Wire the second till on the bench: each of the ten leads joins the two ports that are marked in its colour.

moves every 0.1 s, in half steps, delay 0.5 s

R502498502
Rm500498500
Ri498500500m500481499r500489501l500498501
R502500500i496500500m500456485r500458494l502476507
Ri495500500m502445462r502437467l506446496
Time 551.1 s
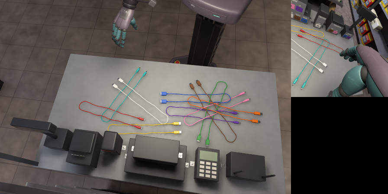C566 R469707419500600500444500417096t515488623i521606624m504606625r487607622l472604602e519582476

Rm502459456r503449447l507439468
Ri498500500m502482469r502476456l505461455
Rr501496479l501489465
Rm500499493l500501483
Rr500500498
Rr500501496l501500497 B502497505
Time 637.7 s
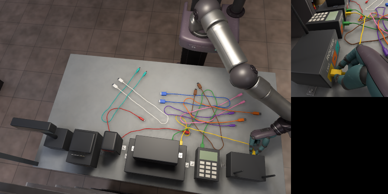C566 R615777296483569430404505528000t512538624i515561627m506545562r490543556l478542551e584694355

Rt507526489i506470487
Rt503509497i502489497
Rt500499500i500501500
R501498504t500497500i500503500
Rt500495500i499504500
Rt501491499i499506498m500499505r500498504l501498503
Rt501493500m500499504l501497505
Rt501496500i500501499m500499507r500498507l500499503
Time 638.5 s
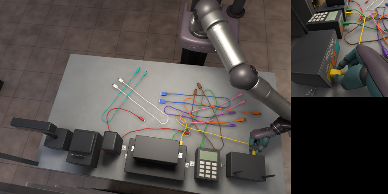C566 R615777296483569429404505528001t513537624i515561627m506545562r490543556l478542551e584693354

R499494504m500500504r500499504l500499505
R499482515t501500500i500498500m500500503r500500502
R502468530i500498500m500500502r500500502l501499504
R507458550m500500502r500500502
R507456562m500500502r500500502
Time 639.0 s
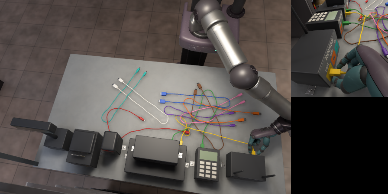C566 R615777296483569429404505528012t514528624i515568625m506544566r490541559l478540554e584693354

R507462560m500500502r500500502
R505470550m500500502
R503482532m500500502r500499501
Rm500500502
Rm500501502
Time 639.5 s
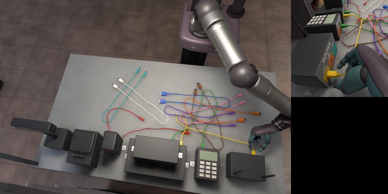C566 R616772302483569429404505528012t515528624i515567626m506543571r490541564l479539559e582688354

hold
hold
B500496500
B500486500
R497496503 B501471500
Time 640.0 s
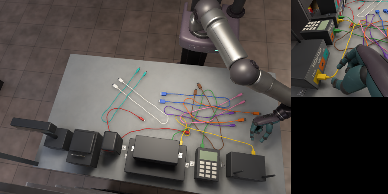C566 R617767310483569429404505528012t515528624i515566626m507543574r490540566l479539559e581685354

B502457500
B502448500
B501443500
B501442500
R503500503 B502446500
B502454500
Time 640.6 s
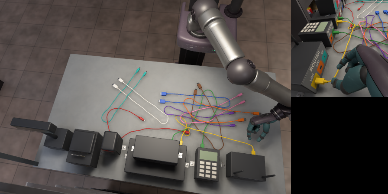C566 R609767311483569429404505528012t515528624i515566626m507544575r490540566l479539559e570684356

B501465500
B500479500
hold
hold
hold
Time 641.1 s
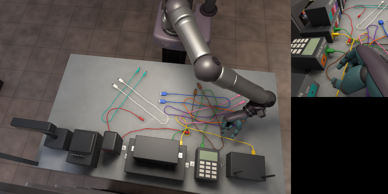C566 R578767315483569429404505528012t515528624i515566626m507544575r490540566l479539559e541685360

hold
hold
hold
hold
hold
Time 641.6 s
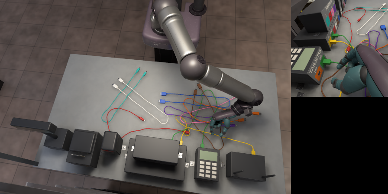C566 R572768317483569429404505528012t515528624i515566626m507544575r490540566l479539559e536685361

R475498506502492500500t500504500i500494500
R447500509502484500500
R411500513504474501500t500504500i501493500
R389500518504466501500t500504500i501494499
R373500519506460501500t500504500i501495500
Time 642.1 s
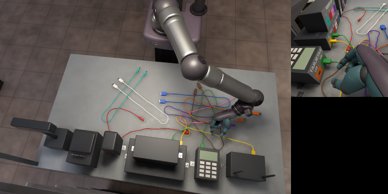C566 R571767317483569429404505528012t515528624i515566626m507544575r490540566l479539559e536685361

R363500521507458503500t500504500
R360500524509456502500t500504500i500499500e368436523
R358498525507456503500t501507498i501492497m500500499
R358498525507456503500t500502500i499500500
R358500523507458503500i500502500
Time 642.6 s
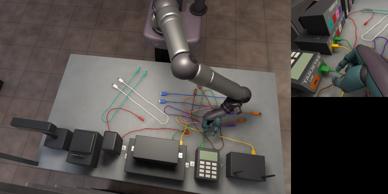C566 R557768318494570429401504512002t515533624i516558625m507544575r490540566l479539559e518675360

R358500523507458503500
R358500523507456503500m500500501e382444577
R358498525507456505500e384448587
R360498524507456505500
R361498522505456505500
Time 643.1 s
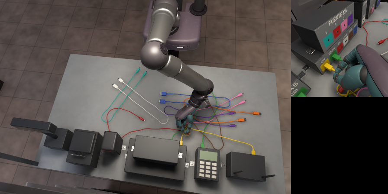C566 R528768322516573434402503480000t515539624i516554625m507544574r490540566l479539559e491661366

R361500522505456505500
R361500522503456505500
R361500522503456505500
R361498522503454505500
R365500521504456507500
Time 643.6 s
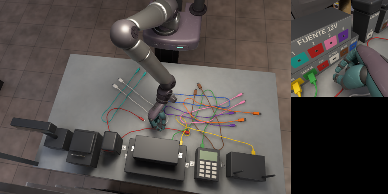C566 R498768326533577446414502450000t515538624i516556625m507544575r490540566l479539559e467650384

R380500520504460507500
R399502516503468505500
R412502511501472506500
R408504508501474506500e427712692
R395504508500472508500
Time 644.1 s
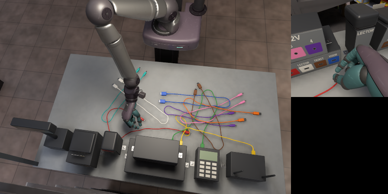C566 R470769330546580461435501424000t515538624i516556625m507544575r490540566l479539559e444651411

R398504510499472506500
R420504509499474504500e505636552
R448504507500482502500e507584515
Re504542501
R492500502500496500500
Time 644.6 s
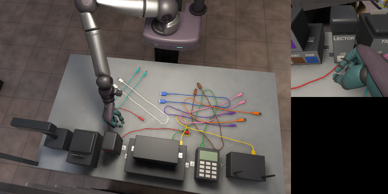C566 R448770332550583475454501411000t515538624i516556625m507544575r490540566l479539559e426685448

R500500502
hold
hold
hold
hold
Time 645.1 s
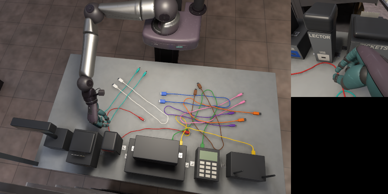C566 R434771334551584482467500406000t515538624i516556625m507544575r490540566l479539559e426704454

R504498501
R508498500
hold
hold
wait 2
R515514495
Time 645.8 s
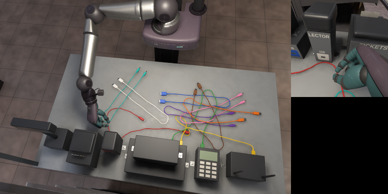C566 R435771334552584482467500405000t515538624i516556625m507544575r490540566l479539559e426704454

R528530490
R536546488
R532554489
R525552493
R512542497
R491526504
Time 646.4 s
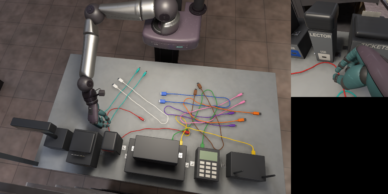C566 R437773333552584482467500405000t515538624i516556625m507544575r490540566l479539559e426705453

R471512508
R447502511
R428500516e506530511
R412500519t498499500e508532507
R404500521t498501500e506530501
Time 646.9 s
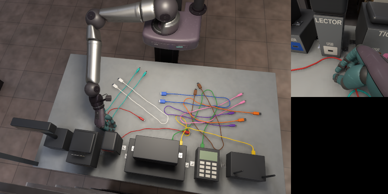C566 R441783332552584482467500405000t515538624i516556625m507544575r490540566l479539559e427710450

R400500522t499507498i501494498m500500498r500500499l500500499e507526492
R398500522t500513495i502488495m500500497r500500497l500500497e505522485
R398498522t500515494i502486494m500500497l501500497e503518477
R398496522t498496501i499503502m500500501r500500502l500500502e501514469
R400492522i499504502r500500502l500500502e500506461
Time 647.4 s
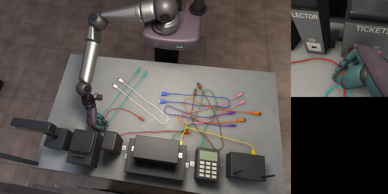C566 R425784334552584482467500405000t517538624i517556625m507544575r490540566l479539559e428715451

R410484520r500500502l500500502e500498461
R437462514i500501500e494482475
R465438508e490468492
R489432504e489464506
R497442503e491470508
